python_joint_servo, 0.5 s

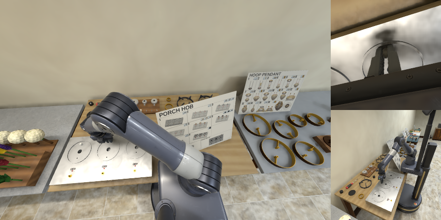R joints -63 60 68 0 53 63, 309 490 75, 0 0 -100, -1 -100 0, 10. Torso joints 581. Base. Camera 13 148 777, 59 -5 -81, -9 -100 0
arm.servo_j([-1.100, 1.041, 1.179, 0.002, 0.923, 1.104])
arm.gripper.move(0.010)
torso.move(0.581)
base.move(0.000, 0.000, 0.000)

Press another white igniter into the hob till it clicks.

arm.servo_j([-1.100, 1.032, 1.186, 0.003, 0.925, 1.104])
arm.gripper.move(0.025)
